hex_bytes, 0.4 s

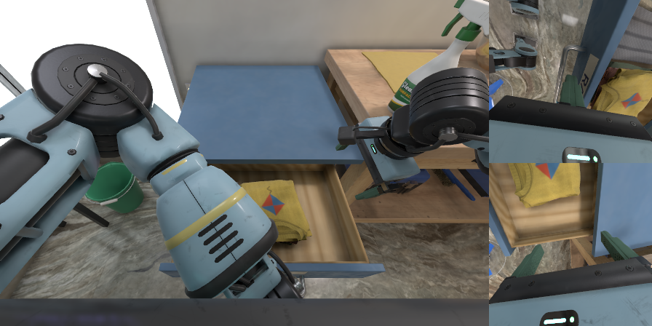R 241 346 252, -5 97 25, -17 -25 95, 110. L 32 490 42, 0 98 19, -1 -19 98, 0. Base. Head 0 52. Camera 569, 0 79 62, 100 0 0

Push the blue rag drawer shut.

8008008008008008000008038BF8277B87FF800FFF800800800800800
